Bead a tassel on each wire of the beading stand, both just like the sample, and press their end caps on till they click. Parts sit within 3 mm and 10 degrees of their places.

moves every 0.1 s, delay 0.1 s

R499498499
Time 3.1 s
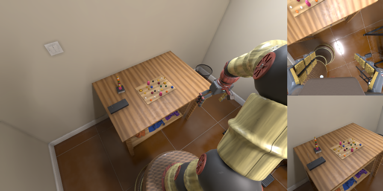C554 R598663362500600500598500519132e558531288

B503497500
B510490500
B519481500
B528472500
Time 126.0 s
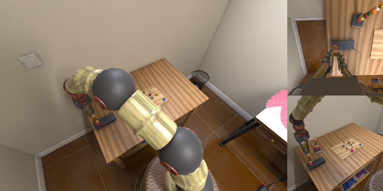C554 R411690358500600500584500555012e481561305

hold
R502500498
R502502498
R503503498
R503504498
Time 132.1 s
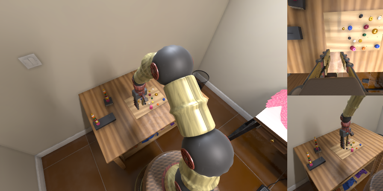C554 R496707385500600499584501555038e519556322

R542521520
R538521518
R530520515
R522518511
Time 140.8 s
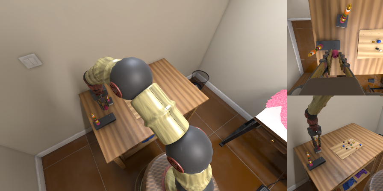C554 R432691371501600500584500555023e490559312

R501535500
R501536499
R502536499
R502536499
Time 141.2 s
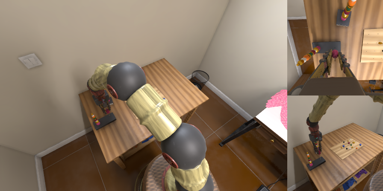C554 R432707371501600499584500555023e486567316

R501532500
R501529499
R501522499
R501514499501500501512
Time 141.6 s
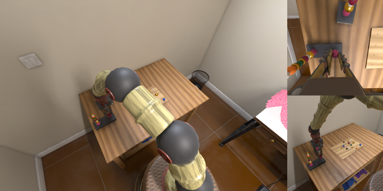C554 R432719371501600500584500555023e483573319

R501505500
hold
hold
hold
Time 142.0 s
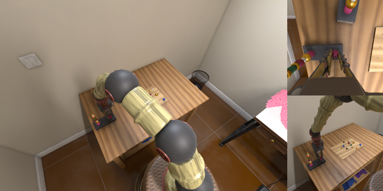C554 R432723371500600500584500555027e482576320

R501498499
hold
hold
R498491504
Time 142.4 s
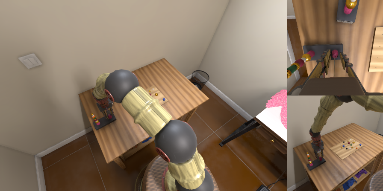C554 R432723371500600500584500555035e482576320

R495484509
R493477514
R497475516
R510476522500501500500
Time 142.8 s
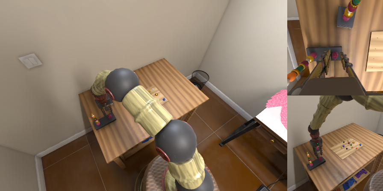C554 R430716376500600500584500555035e483574320

R525480527500502500508
R539486529500503500500
R545489529500503500500
R548493527500504500500
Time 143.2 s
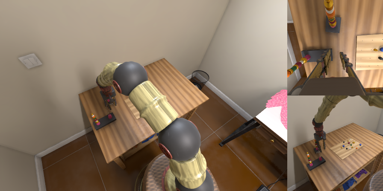C554 R443710388500600500586500552035e492570325

R548495526500505500500
R548497525500505499500
R549498525500505499500
R549500524501505500500
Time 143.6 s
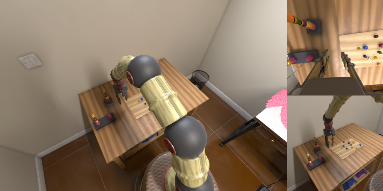C554 R463709400500600499589501546043e502569331

R550501523501505500500
R550502523500505499500
R550502523500505499500
R549504523501505499500
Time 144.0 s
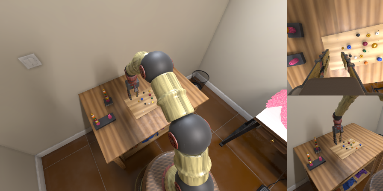C554 R483711410500600499592501539043e512570337

R550505522501505500500
R550506522500505500500
R550507522500505500500
R549509521501504499500
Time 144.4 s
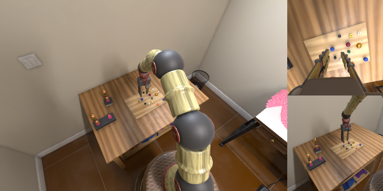C554 R501713418499600499594501533043e520573341

R548511521501504499500
R545514519501504499500
R540517517
R530519512501502500500
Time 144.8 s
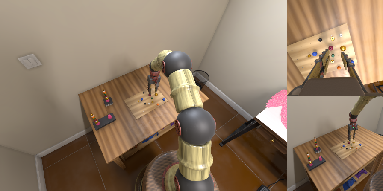C554 R520719427500600500596500527043e529579347

R520518508
R510515502
R503510500
R500505499500500499500
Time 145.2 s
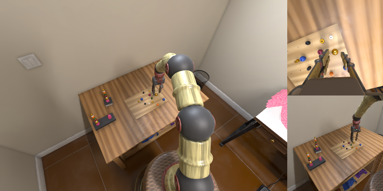C554 R527727430499600500597501526043e534585351

R500501499
hold
R500499499
hold
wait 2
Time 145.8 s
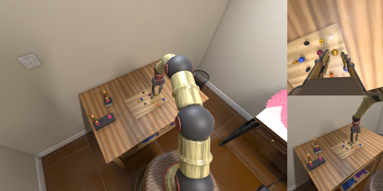C554 R527728430500600500597500526043e534587352

hold
R499498499
hold
hold
R501499499
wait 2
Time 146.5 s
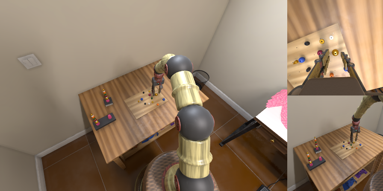C554 R527728430500600500597500526043e534587352

R500500499
R500502499
R500504499
R501504499
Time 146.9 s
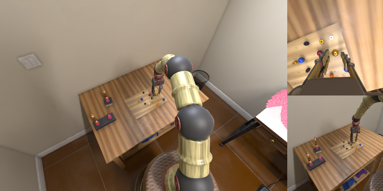C554 R527729430500600500597500526043e533588353

R501504499
R500503499
R500503499
R500503499
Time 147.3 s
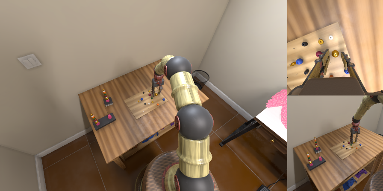C554 R527732430500600500597500526043e533590353

R501503499
R501502499
R501502499
R500498499
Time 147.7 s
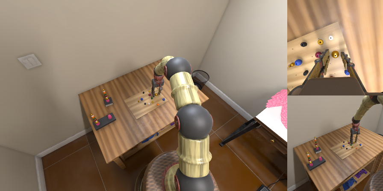C554 R527733430500600500597500526043e533590354

hold
hold
hold
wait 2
R501498499500500500479
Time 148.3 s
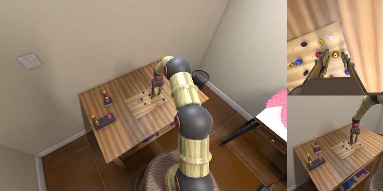C554 R527733430500600500597500526043e533590354

hold
hold
hold
hold
hold
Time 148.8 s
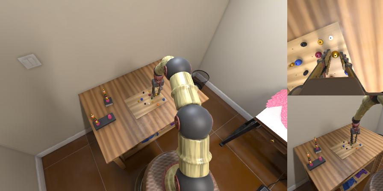C554 R527733430500600500597500526029e533590354

hold
hold
hold
R500499499500500500490
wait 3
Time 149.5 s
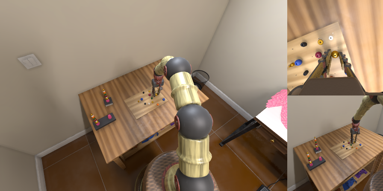C554 R527733430500600500597500526028e533590354

hold
hold
hold
R501490499
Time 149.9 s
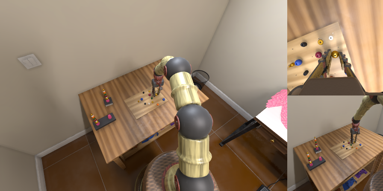C554 R527733430500600500597500526028e533590354

R499480498
R490468493
R479463486500499500500
R469463479500498500500
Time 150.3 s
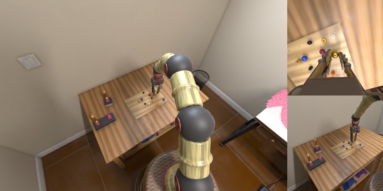C554 R524725428500600500597500526028e532585351

R462466476500497500500
R459471474500496500500
R458473473499495501500
R458476472499495501500
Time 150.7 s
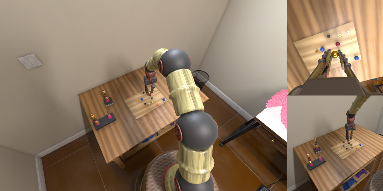C554 R508711418501600501595499531028e525572342

R457476472499495501500
R457478471499495500500
R456478472499495500500
R456480472499495501500
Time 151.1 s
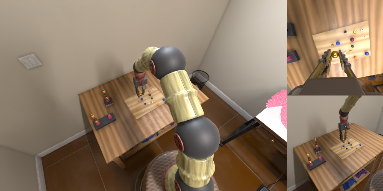C554 R488701405501600501592499539028e515562330

R456480472500495501500
R457482471500495501500
R456482471499495501500
R455483471499495501500
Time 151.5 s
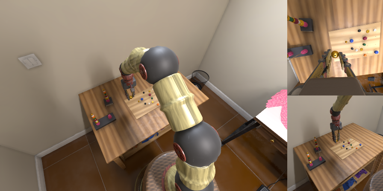C554 R471695395500600501590499544028e510558324

R455484471499495500500
R455485470500495500500
R455486471500496501500
R457488472500496501500
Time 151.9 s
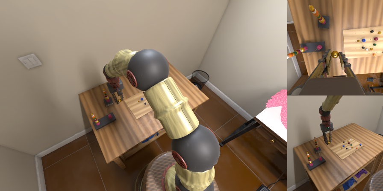C554 R450688382500600501586499551028e500555314

R460491474499497501500
R466495478499498501500
R473498482
R483501487500499501500
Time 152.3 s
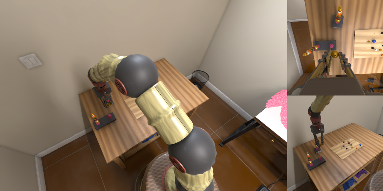C554 R435686373500600500584500554028e494555310

R491502492
R497502496
hold
R501500500
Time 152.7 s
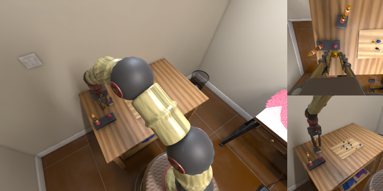C554 R432688371500600500584500555028e492556310

R501499500500500500500
hold
hold
hold
hold
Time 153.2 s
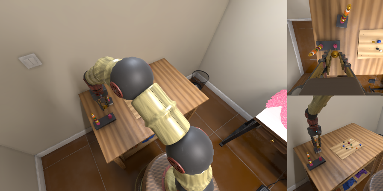C554 R432688371500600500584500555028e492556310

R502498499
hold
R502498499
R502498499
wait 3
R501499499
R501501499
R502503499
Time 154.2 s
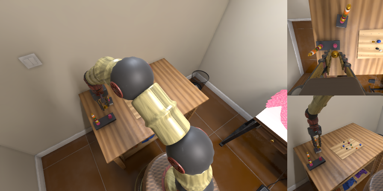C554 R432689371500600500584500555028e492556310

R502504499
R501504499
R501504499
R501503499
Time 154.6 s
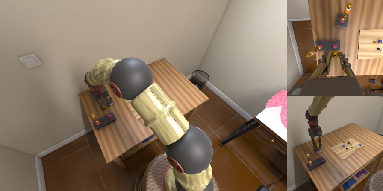C554 R432691371500600500584500555028e491557311

R502502499
hold
hold
R502506499
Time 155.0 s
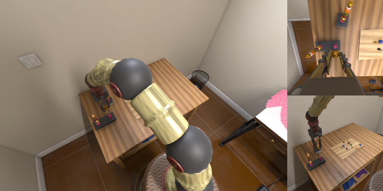C554 R432692371499600500584500555028e492558311

R501515499
R501526499
R501532500
R501535500
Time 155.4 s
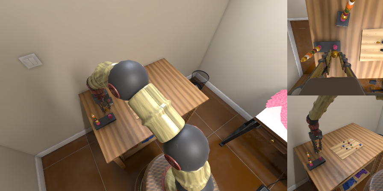C554 R432700371500600500584500555028e489561313

R501534499
R501531499
R501526499
R501518499
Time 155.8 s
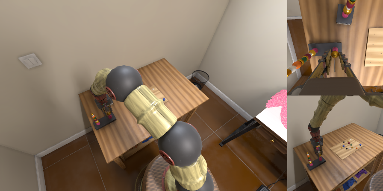C554 R432715371500600500584500555028e485569317

R502510499500500500512
R501503499
R501499499
hold
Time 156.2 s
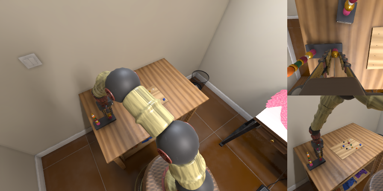C554 R432719371500600500584500555028e483573319

hold
hold
hold
hold
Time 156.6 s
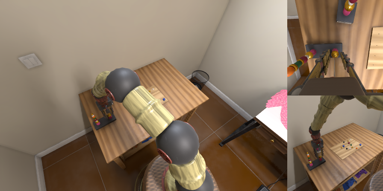C554 R432719371500600500584500555040e483573319

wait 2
R506494492
R512489484
R521483475501498500500
R529479470500494500489
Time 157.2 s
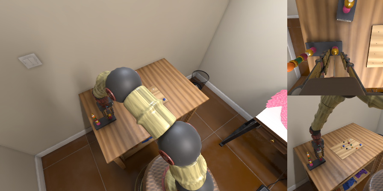C554 R435717368500600500584500555040e485570316

R539478471500490500500
R546480479500487500500
R552485491499484500500
R554490503499482499500
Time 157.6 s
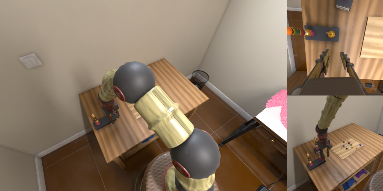C554 R449709358499600501576500565037e495558309

R552496514499481499500
R548500521500481499500
R545503527500481499500
R542505529500481499500
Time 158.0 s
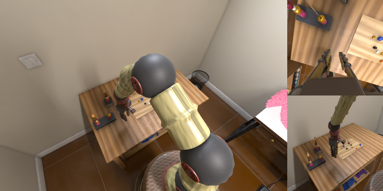C554 R469707362499600500556500583029e506553311

R540506532500481499500
R538508534501481499500
R537510536501481499500
R537512537501481499500
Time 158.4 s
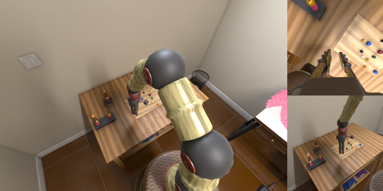C554 R486711375499600500532501595029e513556319

R536513540501481500500
R535514541501482500500
R533516541501484500500
R529518537501487499500
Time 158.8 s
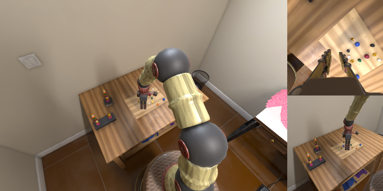C554 R502717393499600499502501600029e521566333

R523518530501491499500
R517516523501494500500
R509513513
R504510504
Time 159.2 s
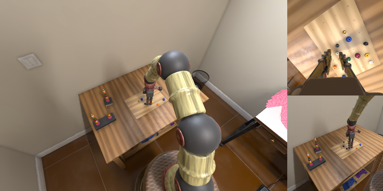C554 R509724403500600499490501600029e524573339

R501506500
hold
hold
hold
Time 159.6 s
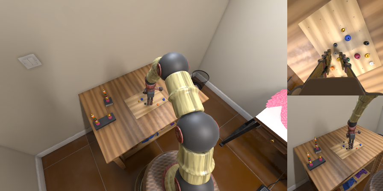C554 R510728405500600500490500599029e524575341

R501500499
R500501500
R500503500
R500504500
R501504499
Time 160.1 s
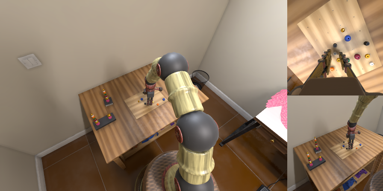C554 R510729405500600500490500599029e524577342

R501504499
R501504499
R501504499
R501502500
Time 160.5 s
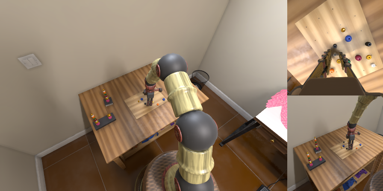C554 R510732405500600500490500599029e524578343

R501501499
hold
hold
R501498500500500500480
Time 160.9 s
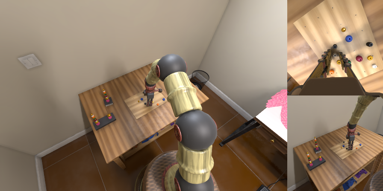C554 R510733405500600500490500599029e524579343

hold
hold
hold
hold
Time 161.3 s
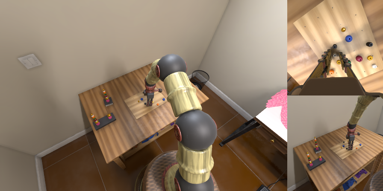C554 R510733405500600500490500599026e524579343

hold
hold
hold
hold
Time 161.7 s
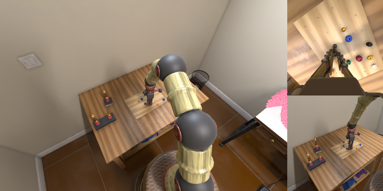C554 R510733405500600500490500599014e524579343

R501498499
R501498499501500500490
hold
hold
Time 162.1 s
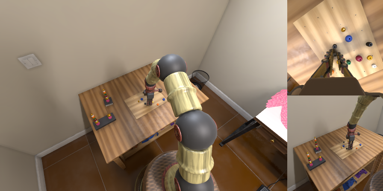C554 R510733405500600500490500599013e524579343

hold
hold
hold
R500490499
